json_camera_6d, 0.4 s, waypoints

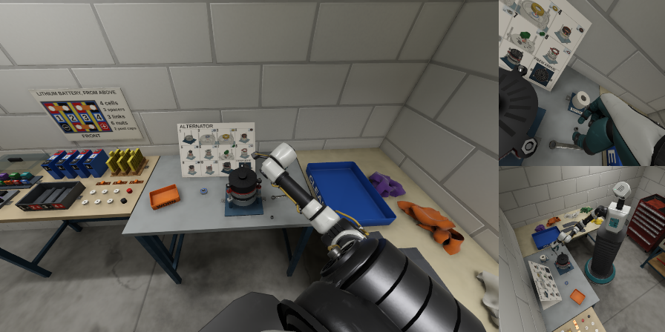R 120 38 830, 0 74 67, 15 -66 74, 8, tips 15 31 124, 16 63 126, 6 43 74, -10 40 66, -21 39 60. Base. Head -37 41. Camera 733, 0 -75 -66
{"arm": {"position": [0.120, 0.038, 0.830], "rotation": [-0.988, -0.103, 0.113, 0.152, -0.660, 0.736], "gripper": 0.008, "thumb": [0.015, 0.031, 0.124], "index": [0.016, 0.063, 0.126], "middle": [0.006, 0.043, 0.074], "ring": [-0.010, 0.040, 0.066], "little": [-0.021, 0.039, 0.060]}, "base": [0.000, 0.000, 0.000], "head": [-0.647, 0.722]}

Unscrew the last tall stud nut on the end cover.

{"arm": {"position": [0.058, 0.032, 0.765], "rotation": [-0.882, -0.312, 0.354, 0.472, -0.584, 0.660], "gripper": 0.007, "thumb": [0.015, 0.030, 0.124], "index": [0.015, 0.063, 0.125], "middle": [0.007, 0.043, 0.074], "ring": [-0.010, 0.040, 0.066], "little": [-0.021, 0.039, 0.060]}, "base": [0.000, 0.000, 0.000], "head": [-0.647, 0.721]}
